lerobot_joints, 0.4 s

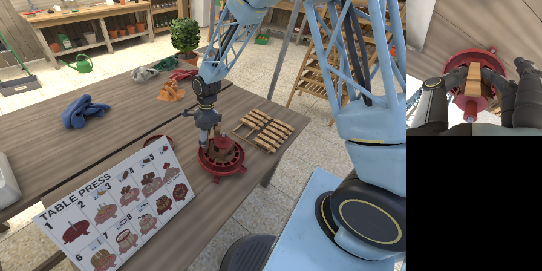R joints 12 32 1 120 2 31 49, 593 -99 131, -5 3 -100, 47 -88 -5, 26, tips 0 -25 176, 30 95 176, 0 24 178, -30 95 177. Torso joints 554. Camera 219 372 744, 46 -55 -70, -76 -65 2
{"j1.pos": 11.8, "j2.pos": 32.0, "j3.pos": 0.7, "j4.pos": 119.9, "j5.pos": 2.0, "j6.pos": 30.9, "j7.pos": 49.0, "grip.pos": 17, "thumb_x.pos": 0.0, "thumb_y.pos": -25.3, "thumb_z.pos": 175.8, "index_x.pos": 30.3, "index_y.pos": 94.6, "index_z.pos": 176.5, "middle_x.pos": 0.0, "middle_y.pos": 23.7, "middle_z.pos": 177.8, "ring_x.pos": -30.3, "ring_y.pos": 94.9, "ring_z.pos": 176.6, "t1.pos": 553.6}

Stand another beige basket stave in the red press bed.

{"j1.pos": 11.7, "j2.pos": 29.8, "j3.pos": 0.6, "j4.pos": 119.8, "j5.pos": 2.1, "j6.pos": 33.3, "j7.pos": 49.0, "grip.pos": 23, "thumb_x.pos": 0.0, "thumb_y.pos": -30.5, "thumb_z.pos": 175.9, "index_x.pos": 30.3, "index_y.pos": 101.6, "index_z.pos": 173.5, "middle_x.pos": 0.0, "middle_y.pos": 28.0, "middle_z.pos": 177.8, "ring_x.pos": -30.3, "ring_y.pos": 101.9, "ring_z.pos": 172.6, "t1.pos": 553.7}
